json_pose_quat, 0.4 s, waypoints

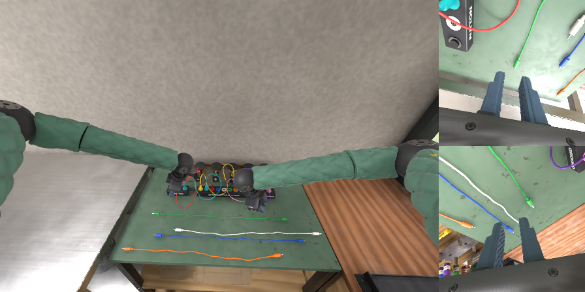R 605 -174 159, 6 -46 -89, 91 -34 24, 21. L 674 251 158, 1 39 -92, -100 -5 -3, 21. Base. Camera 154 3 812, 81 3 -58, 3 -100 0
{"right": {"position": [0.605, -0.174, 0.159], "rotation": [0.214, 0.812, 0.533, -0.105], "gripper": 0.021}, "left": {"position": [0.674, 0.251, 0.158], "rotation": [0.147, -0.712, 0.674, 0.131], "gripper": 0.021}, "base": [0.000, 0.000, 0.000]}

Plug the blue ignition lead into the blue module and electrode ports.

{"right": {"position": [0.566, -0.256, 0.134], "rotation": [0.281, 0.672, 0.631, -0.266]}, "left": {"position": [0.594, 0.252, 0.134], "rotation": [0.270, -0.654, 0.653, 0.268]}}
